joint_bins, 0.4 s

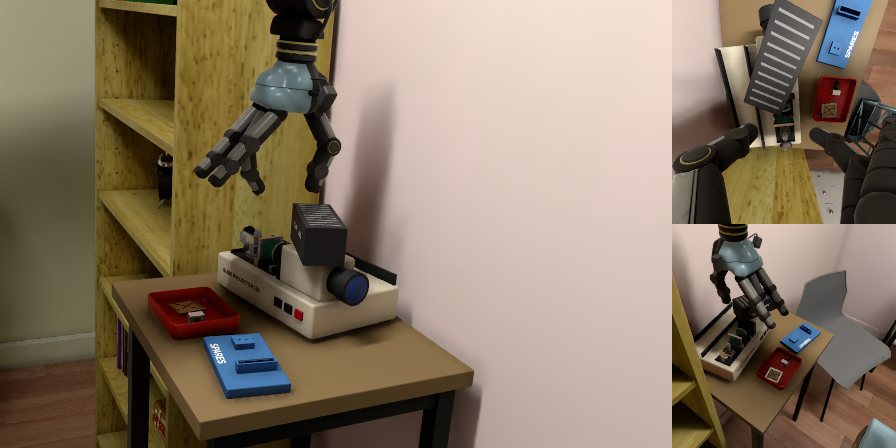R joints 76 47 80 115 -51 67 -160, 586 -180 1026, -1 0 -100, -99 -12 1, 69, tips 0 -47 176, 30 124 158, 0 45 178, -30 122 159. Torso joints 486. Camera 193 -1192 1261, 42 87 -27, 91 -41 9

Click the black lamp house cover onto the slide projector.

132 125 114 110 133 127 150 117 128 128 128 128 129 127 128 128 128 128 128 128 128
